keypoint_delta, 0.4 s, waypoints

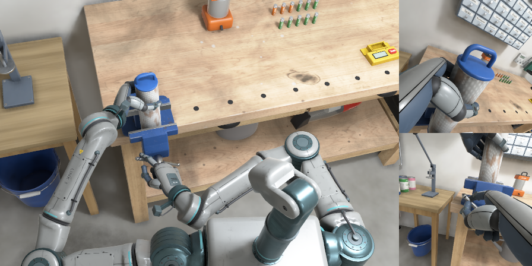R -88 1198 585, -59 77 24, -10 -37 92, 0, tips 33 78 94, 28 117 112, 6 29 74, -8 26 69, -19 29 64. L -71 1022 759, 83 43 36, 40 0 -92, 45, tips 17 -15 122, 21 -77 123, 4 -74 123, -12 -78 119, -28 -76 107. Camera 2124, 5 85 53, 100 -6 0

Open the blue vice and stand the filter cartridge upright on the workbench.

R489564491521510517520507516t500500500i503491505m500500500r500500500l501500500 L500500501494500513506500486t496483496i500504500m500507498r500504499l501502500
